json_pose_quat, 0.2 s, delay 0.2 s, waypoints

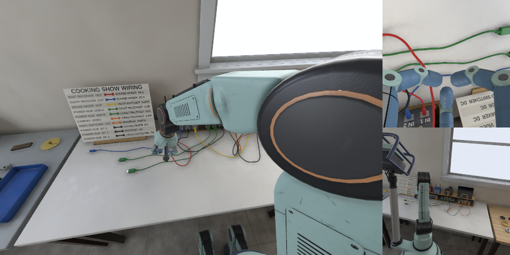R 416 279 103, 14 25 -96, 49 82 28, 13, tips 0 -14 132, 13 8 132, -13 8 133. Base. Head -8 45. Camera 61 198 596, 70 -10 -71, -14 -99 0
{"arm": {"position": [0.416, 0.279, 0.103], "rotation": [0.034, 0.263, 0.954, 0.139], "gripper": 0.013, "thumb": [0.000, -0.014, 0.132], "index": [0.013, 0.008, 0.132], "middle": [-0.013, 0.008, 0.133]}, "base": [0.000, 0.000, 0.000], "head": [-0.139, 0.786]}

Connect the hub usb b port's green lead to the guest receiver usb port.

{"arm": {"position": [0.401, 0.355, 0.082], "rotation": [0.009, 0.128, 0.978, 0.165], "gripper": 0.014, "thumb": [0.000, -0.015, 0.133], "index": [0.013, 0.008, 0.133]}, "head": [-0.139, 0.788]}
